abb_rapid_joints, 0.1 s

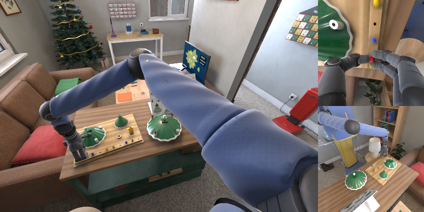R joints 92 -3 -113 85 -67 3 -3, 697 222 54, 0 0 -100, -100 -3 0, 1, tips 0 -14 158, 15 10 160, -15 9 160. Torso joints 768. Camera 137 -34 793, 70 -29 -65, -38 -92 0
MoveAbsJ [91.9,-3.1,-112.9,85.4,-67.1,3.3,-2.7], vmax, fine, tool0;
g_MoveTo 1.2;
Set_thumb [0.0,-14.0,158.0];
Set_index [15.2,9.8,159.7];
Set_middle [-15.2,9.5,159.7];
Set_torso [768.3];

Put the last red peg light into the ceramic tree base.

MoveAbsJ [92.1,-3.0,-112.7,85.6,-67.3,3.6,-2.6], vmax, fine, tool0;
g_MoveTo 0.1;
Set_thumb [0.0,-11.1,156.5];
Set_index [15.2,8.4,158.5];
Set_middle [-15.2,6.8,159.0];
